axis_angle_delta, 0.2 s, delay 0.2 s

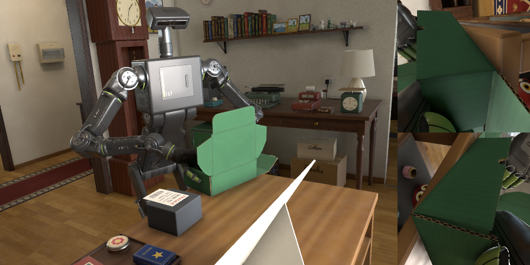R 479 -146 45, 84 0 -55, -3 100 -4, 15, tips 11 30 123, 21 62 125, 4 58 124, -12 55 122, -27 57 109. L 462 67 33, 83 6 -56, -8 100 -1, 0, tips 14 -39 124, 21 -51 126, 4 -51 123, -13 -51 122, -28 -48 109. Base. Camera 1386 -717 490, -82 52 -25, 55 83 -7

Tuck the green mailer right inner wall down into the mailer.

right position: 0.2 -0.7 -2.4; rotation: -0.58 0.79 -0.19 2.7; gripper: 0.0; thumb: 0.7 2.4 -0.9; index: -0.1 -1.8 -0.7; middle: 0.0 -0.6 -0.2; ring: 0.0 0.0 0.0; little: 0.0 0.1 0.0
left position: -0.2 0.1 -1.0; rotation: 0.74 0.53 0.42 0.3; thumb: 0.6 -3.6 -1.9; index: -0.3 2.2 -1.1; middle: 0.0 0.7 -0.4; ring: 0.1 0.5 -0.2; little: 0.1 0.1 0.0
base: 0.0 0.0 0.0
